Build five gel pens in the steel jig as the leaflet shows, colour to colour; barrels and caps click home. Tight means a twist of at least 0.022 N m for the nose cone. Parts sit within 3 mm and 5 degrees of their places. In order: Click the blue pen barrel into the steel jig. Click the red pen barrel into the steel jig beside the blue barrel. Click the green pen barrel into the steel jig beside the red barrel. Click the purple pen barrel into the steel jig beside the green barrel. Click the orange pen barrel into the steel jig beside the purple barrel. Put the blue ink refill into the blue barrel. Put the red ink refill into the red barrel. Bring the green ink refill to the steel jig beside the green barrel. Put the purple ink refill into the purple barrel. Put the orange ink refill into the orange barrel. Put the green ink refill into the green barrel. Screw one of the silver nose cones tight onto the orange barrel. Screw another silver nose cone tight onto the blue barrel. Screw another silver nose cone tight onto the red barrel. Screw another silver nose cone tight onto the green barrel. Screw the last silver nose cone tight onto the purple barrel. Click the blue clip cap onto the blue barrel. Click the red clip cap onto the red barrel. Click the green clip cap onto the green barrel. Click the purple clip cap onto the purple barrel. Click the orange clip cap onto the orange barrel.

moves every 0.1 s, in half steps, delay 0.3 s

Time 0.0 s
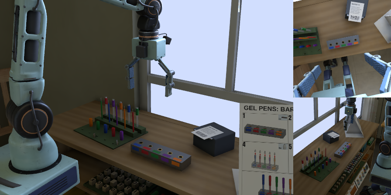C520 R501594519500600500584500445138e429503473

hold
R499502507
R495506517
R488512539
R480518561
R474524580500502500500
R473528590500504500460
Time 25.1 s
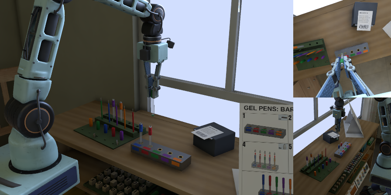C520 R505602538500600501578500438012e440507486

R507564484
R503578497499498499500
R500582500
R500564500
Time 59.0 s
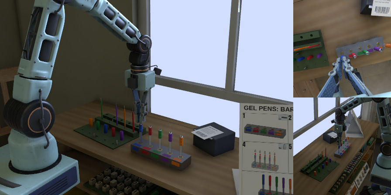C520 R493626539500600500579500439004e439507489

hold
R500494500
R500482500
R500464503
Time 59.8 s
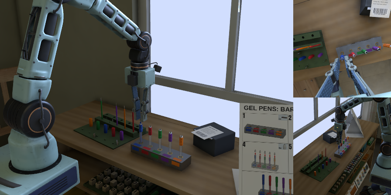C520 R493622539500600500579500439018e437507488

R475502587500508500500
R473514593500508500500
R474520588500506500500
R481524567
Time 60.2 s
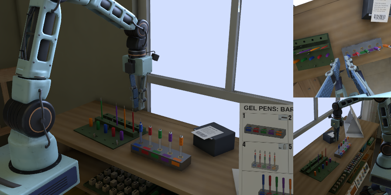C520 R490615548500600500578500437018e436507489

R490524537501502501500
R495518514
hold
hold
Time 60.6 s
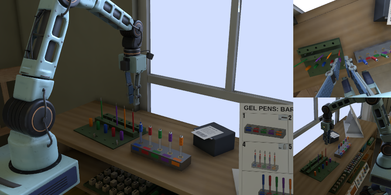C520 R484618566500600499575499434018e439512501

hold
hold
R500510500
R500520500
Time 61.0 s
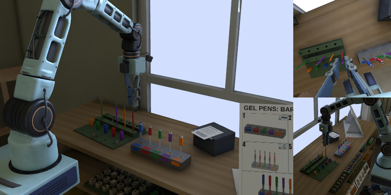C520 R484621568500600500575500433018e440512502

R500532500
R500538500
R500534500
R500520500
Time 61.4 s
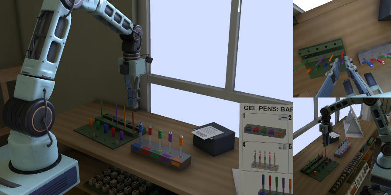C520 R484623568500600500575500433018e440513503

R500508500
hold
hold
R500500500500500500482
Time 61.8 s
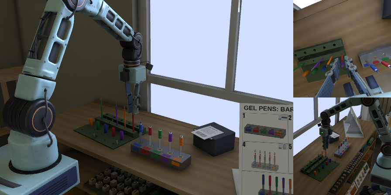C520 R484629568500600500575500433018e442514505

hold
hold
hold
hold
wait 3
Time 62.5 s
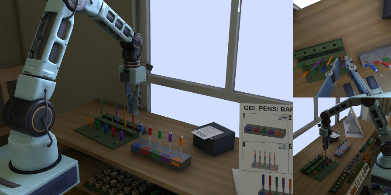C520 R484630568500600500575500433015e442515505

hold
hold
hold
hold
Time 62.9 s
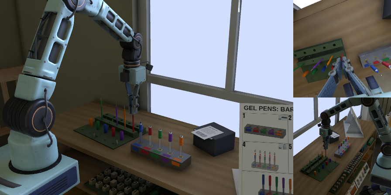C520 R484630568500600500575500433004e442515505

R500490500
R499478499
R501458496
R505438489
R513420474
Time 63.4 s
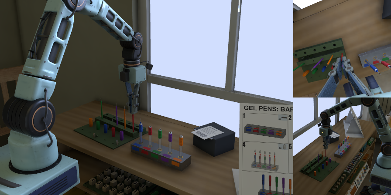C520 R484628568500600500575500433004e442514505

R520408458500498500500
R525406447500496500500
R528410441499496499500
R532420434497494500500
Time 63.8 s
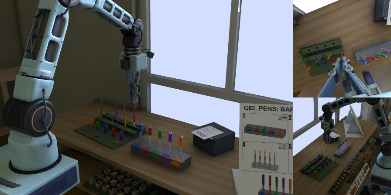C520 R486614564500600500575500433004e439511499

R536436424499494501500
R542460413499494501500
R541486410499494501500
R533514430
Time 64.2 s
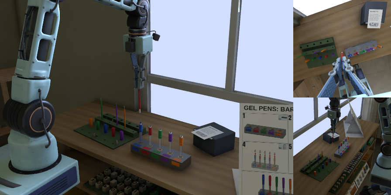C520 R492595551500600500577500437004e434506488

R524532451499498499500
R514536477
R504532493
R500520500
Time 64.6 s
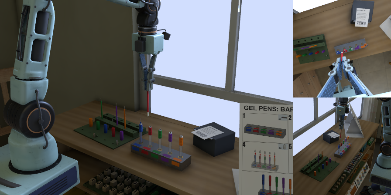C520 R500594534499600501579501439004e433504481

hold
hold
R500504500
R500510500
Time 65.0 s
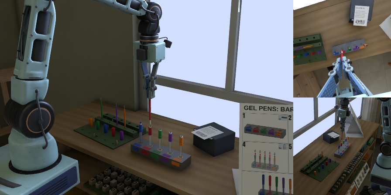C520 R501599532500600500580500440004e434504481

R500516500
R500520500
R500528500
R500538500
R500550500
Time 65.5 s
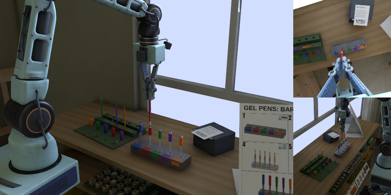C520 R501601532500600500580500440004e434505481

R500556500
R500560500
R500558500
R501552501
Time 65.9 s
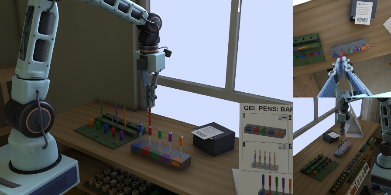C520 R501610532500600500580500440004e436505483

R500542500
R500528500
R500518500
R500508500
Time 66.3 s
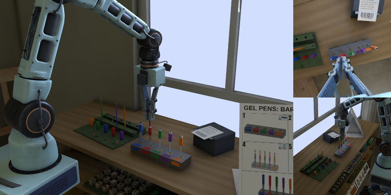C520 R501622532500600500580500439004e440507487

hold
hold
R500500500500500500512
hold
